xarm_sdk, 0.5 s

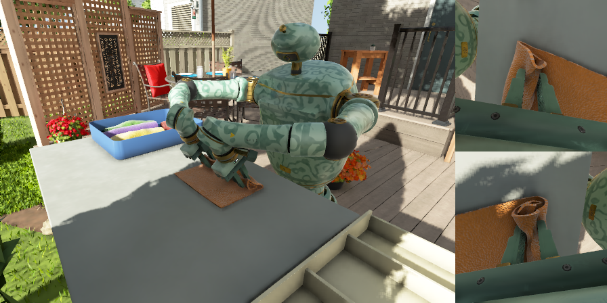R 490 -84 831, -52 -1 -85, -84 -14 52, 20. L 490 96 832, -52 -1 -85, 85 6 -52, 19. Base. Camera 975 620 1232, -58 -72 -39, -78 62 1
right.set_servo_cartesian([489.7, -84.2, 831.1, 148.7, 3.8, -82.9])
right.set_gripper_position(154)
left.set_servo_cartesian([489.6, 95.9, 832.4, -148.5, -1.4, 93.4])
left.set_gripper_position(147)
base.move(0.0, 0.0, 0.0)

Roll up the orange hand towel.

right.set_servo_cartesian([506.3, -83.5, 832.4, 152.7, 3.4, -82.6])
right.set_gripper_position(323)
left.set_servo_cartesian([505.7, 96.4, 834.6, -152.4, -1.3, 93.5])
left.set_gripper_position(325)
base.move(0.0, -0.1, 0.0)
